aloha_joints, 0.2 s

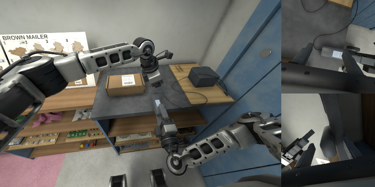R joints 44 41 -114 124 -60 -101 -159, 369 -135 836, 100 0 0, 0 6 -100, 70. L joints 85 0 -85 72 -88 71 -19, 456 -144 911, 0 -40 -92, -100 0 1, 76. Torso joints 360. Base. Camera 120 -10 1234, 69 -9 -72, -13 -99 0
[1.485, 0.007, -1.488, 1.260, -1.541, 1.239, -0.337, 0.69, 0.763, 0.711, -1.995, 2.163, -1.039, -1.768, -2.783, 0.63, 0.360, 0.000, 0.000, 0.000]

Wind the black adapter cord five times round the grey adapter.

[1.407, -0.058, -1.508, 1.188, -1.587, 1.125, -0.364, 0.69, 0.765, 0.710, -1.996, 2.163, -1.036, -1.768, -2.792, 0.27, 0.360, 0.000, 0.000, 0.000]
